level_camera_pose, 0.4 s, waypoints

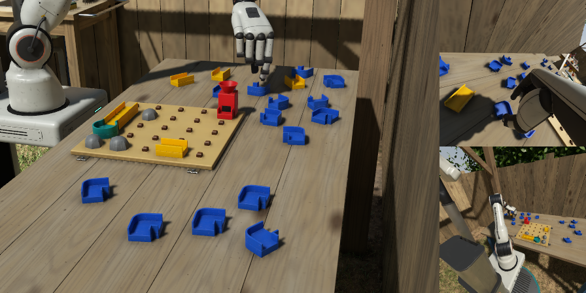R 110 475 1565, -1 100 -1, 28 0 -96, 27, tips 22 33 176, 22 100 178, 9 61 105, -14 58 93, -31 56 84. Base. Camera 545, 0 42 91, 100 1 0
R527619641499600499528500404027t500500500i500500500m500500500r500500500l500500500 B500500500

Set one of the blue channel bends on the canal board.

R528620641501600500528500404027i500499500m500501500l500500499
